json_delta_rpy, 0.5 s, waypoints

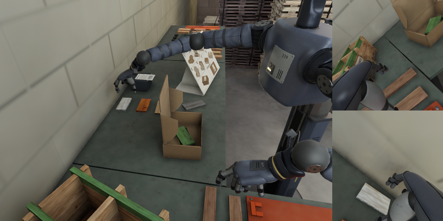R 734 -358 922, 4 -5 -100, 95 -32 5, 78, tips 15 0 124, 24 93 125, 6 94 125, -10 40 66, -21 39 60. L 407 362 962, 9 -5 -99, -88 46 -10, 96, tips 15 12 123, 24 -106 124, 7 -106 125, -10 -40 66, -21 -39 59. Base. Camera 666 726 1528, -11 -81 -58, -99 16 -4

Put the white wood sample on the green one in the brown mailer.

{"right": {"position": {"x": 24.6, "y": -1.9, "z": -58.3}, "rotation": {"roll": -0.1, "pitch": 0.0, "yaw": 0.0}, "grip": 0.63, "thumb": {"thumb_x": 1.2, "thumb_y": 13.7, "thumb_z": 0.5}, "index": {"index_x": 0.0, "index_y": -7.7, "index_z": 1.0}, "middle": {"middle_x": 0.0, "middle_y": -7.5, "middle_z": 0.0}, "ring": {"ring_x": 0.0, "ring_y": 0.0, "ring_z": -2.1}, "little": {"little_x": -0.2, "little_y": 1.2, "little_z": -2.5}}, "left": {"position": {"x": 0.6, "y": 0.1, "z": -0.2}, "thumb": {"thumb_x": -0.2, "thumb_y": 0.0, "thumb_z": 0.4}, "index": {"index_x": 0.0, "index_y": -0.1, "index_z": 0.3}, "middle": {"middle_x": 0.1, "middle_y": -0.1, "middle_z": 0.0}, "ring": {"ring_x": 0.0, "ring_y": -0.2, "ring_z": -0.1}, "little": {"little_x": -0.3, "little_y": 0.0, "little_z": -0.8}}}
